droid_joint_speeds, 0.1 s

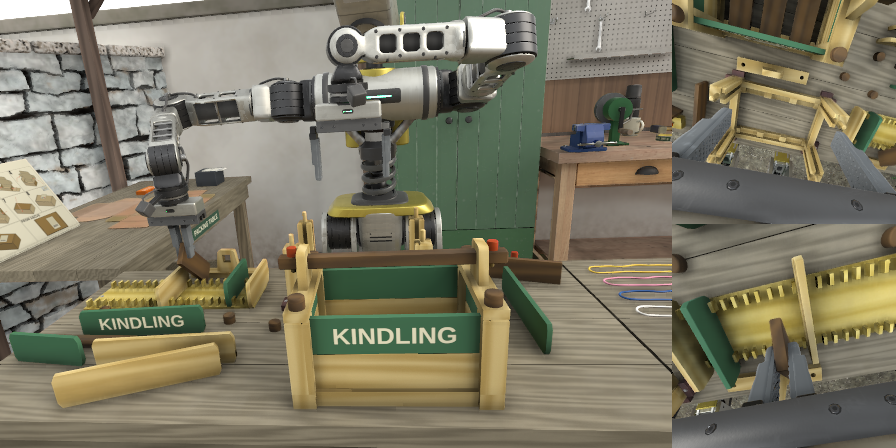R joints 101 92 -119 113 -95 77 -158, 308 -433 110, -7 1 -100, 0 -100 -1, 11. L joints 106 6 -92 88 -74 90 -99, 402 -46 290, 0 0 -100, 0 -100 0, 110. Torso joints 457. Base. Camera 1173 2 433, -95 -10 -30, -9 99 -7

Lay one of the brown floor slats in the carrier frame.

[0.01, 0.13, 0.02, 0.06, -0.02, -0.04, -0.06, 1.00, 0.00, 0.00, 0.00, 0.00, 0.00, 0.00, 0.00, 0.00, 0.000, 0.000, 0.000, 0.00]
